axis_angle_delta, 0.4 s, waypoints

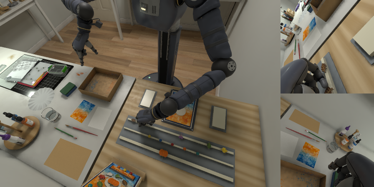R 481 -167 242, 0 0 -100, 100 0 0, 65, tips 15 -8 124, 15 99 126, 6 44 74, -10 40 66, -21 39 59. L 550 249 20, 25 6 -97, -31 95 -2, 5, tips 18 -32 107, 18 -60 108, 6 -43 66, -9 -40 59, -21 -40 54. Base. Camera 726 445 705, -39 -41 -83, -60 79 -11

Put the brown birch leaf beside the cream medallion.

right position: 0.0 0.0 0.0; rotation: 0.72 -0.69 0.00 0.4; gripper: 6.5; thumb: 0.0 0.1 0.0; index: 0.0 0.4 -0.1; middle: 0.0 0.0 -0.1; ring: 0.0 0.0 -0.1; little: 0.0 0.0 0.0
left position: -3.2 3.5 0.9; rotation: 0.00 0.00 1.00 27.7; gripper: 0.0; thumb: 0.0 -0.3 -0.2; index: 0.1 0.4 -0.1; middle: 0.0 -0.1 -0.1; ring: -0.1 -0.3 -0.2; little: 0.0 0.0 -0.1
base: 0.0 0.0 0.0
